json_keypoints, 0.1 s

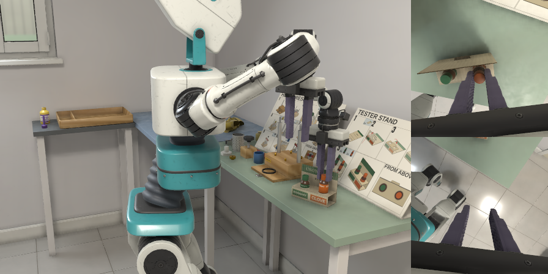R 336 -176 282, 0 0 -100, 61 -80 0, 40. L 497 -11 93, 0 0 -100, 61 -79 0, 21. Base. Camera -65 -1297 587, 12 96 -26, 99 -13 0
{"right": {"points": [335.8, -176.2, 401.7, 317.5, -152.2, 281.8, 353.7, -199.8, 281.7]}, "left": {"points": [496.5, -11.3, 213.3, 508.9, -27.7, 93.4, 484.2, 4.7, 93.3]}, "base": [0.0, 0.0, 0.000]}

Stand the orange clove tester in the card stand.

{"right": {"points": [335.9, -176.3, 401.6, 317.5, -152.3, 281.7, 353.7, -199.8, 281.6]}, "left": {"points": [496.3, -11.2, 201.3, 502.6, -19.4, 81.4, 490.5, -3.5, 81.3]}}
